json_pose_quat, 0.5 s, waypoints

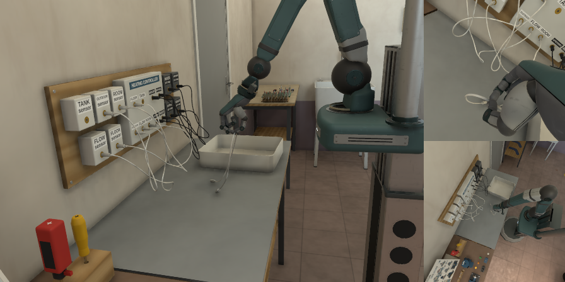R 423 60 257, -14 13 -98, 98 -9 -16, 0, tips 18 36 106, 19 49 108, 7 45 63. Base. Camera 173 1135 566, 28 -92 -28, -96 -28 -5
{"arm": {"position": [0.423, 0.060, 0.257], "rotation": [0.096, -0.737, -0.669, 0.011], "gripper": 0.000, "thumb": [0.018, 0.036, 0.106], "index": [0.019, 0.049, 0.108], "middle": [0.007, 0.045, 0.063]}, "base": [0.000, 0.000, 0.000]}

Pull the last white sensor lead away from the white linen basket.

{"arm": {"position": [0.449, 0.123, 0.339], "rotation": [0.075, -0.687, -0.722, -0.018], "thumb": [0.018, 0.042, 0.103], "index": [0.020, 0.043, 0.104], "middle": [0.007, 0.045, 0.062]}}
